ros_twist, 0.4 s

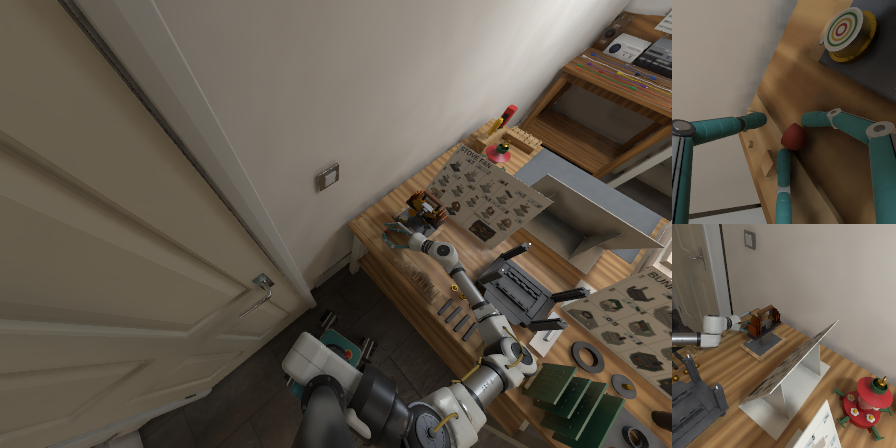R 644 84 26, 19 84 -50, -21 -46 -86, 42, tips 0 -28 199, 24 14 200, -24 13 200. Base. Camera 108 28 994, 39 26 -88, 54 -84 -1

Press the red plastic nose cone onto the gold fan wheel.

twist: {linear: {x: 0.000, y: 0.000, z: 0.000}, angular: {x: 0.00, y: 0.00, z: 0.00}}
gripper: {position: 0.028}
thumb: {thumb_x: 0.000, thumb_y: 0.014, thumb_z: -0.001}
index: {index_x: -0.012, index_y: -0.009, index_z: -0.001}
middle: {middle_x: 0.015, middle_y: -0.007, middle_z: 0.000}
cmd_vel: {linear: {x: 0.000, y: 0.000}, angular: {z: 0.000}}
